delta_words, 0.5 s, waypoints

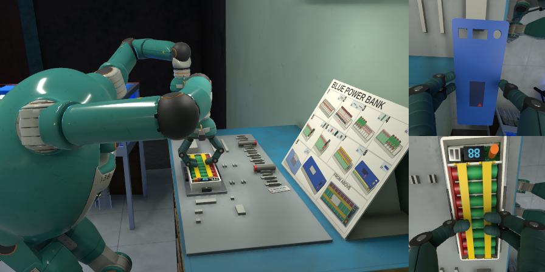R -19 443 1039, 1 100 0, -99 1 -13, 21, tips 0 -19 128, 12 19 130, -12 18 130. L -87 392 1412, 1 100 0, -99 1 -12, 76, tips 0 48 146, 12 -45 147, -12 -45 147. Base. Camera 481, -1 32 95, 100 2 0

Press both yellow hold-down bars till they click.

R down 13 near 1 tipaway 0 open 9t500493502i500507503m500507503 L right 1 up 1 near 2 close 15t500494500i500505500m500505500 B500500500
